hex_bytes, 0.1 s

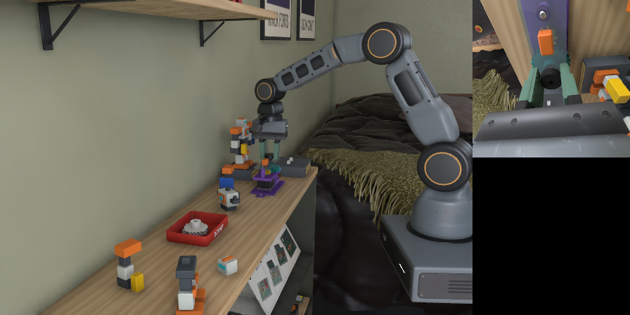R 94 314 1242, -1 100 0, -96 -1 27, 27. Camera 414, 0 25 97, 100 2 0

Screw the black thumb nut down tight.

8008008007FE7FBA96FFF
